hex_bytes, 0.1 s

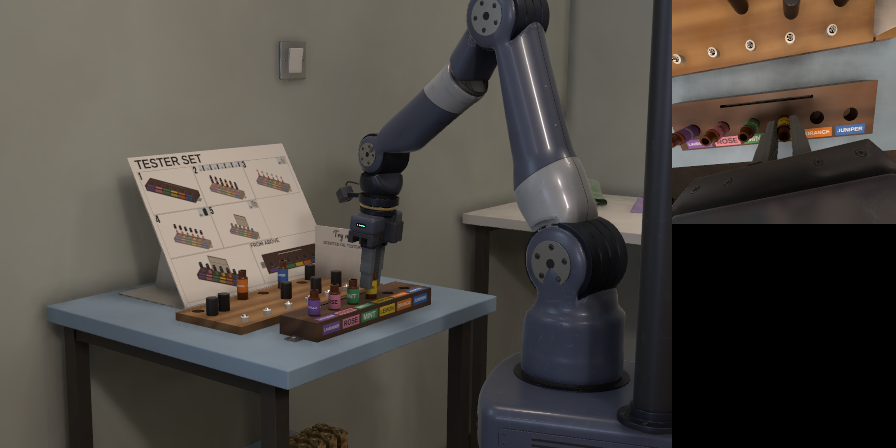R 59 376 1656, -10 99 5, 50 0 87, 19. Base. Camera 1240, 0 16 99, 100 0 0

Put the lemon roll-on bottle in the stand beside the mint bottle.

7FA80581E800800800FFF800800800
